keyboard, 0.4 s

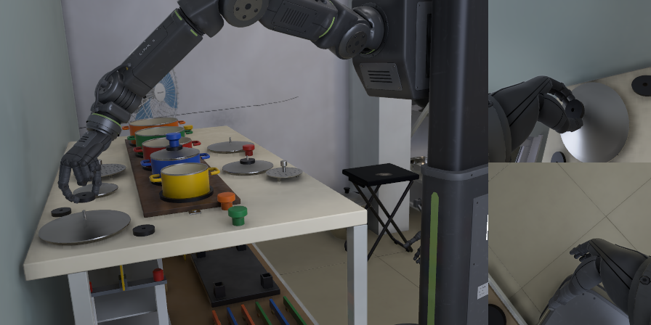R 533 735 1570, -76 64 -15, 53 73 43, 81, tips 13 -10 103, 18 89 104, 3 90 105, -11 90 102, -24 88 86. L -317 258 885, 0 100 0, 64 0 77, 33, tips 13 -16 104, 20 -61 105, 5 -61 105, -9 -35 47, -18 -35 43. Base. Camera 1177, -1 24 97, 100 6 0

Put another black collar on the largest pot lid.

L> a1 f7 s2 x15
